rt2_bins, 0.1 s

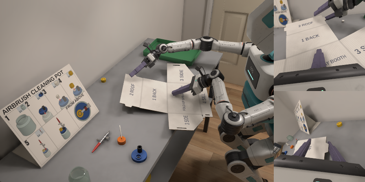R 814 -62 75, 70 59 -40, 22 -72 -66, 74. L 556 34 23, 80 -19 -56, -24 -97 0, 0. Base. Camera 645 1230 919, 9 -80 -59, -100 -8 -4

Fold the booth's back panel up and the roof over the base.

0 121 128 138 123 123 138 123 128 128 126 128 128 128 255 128 128 128
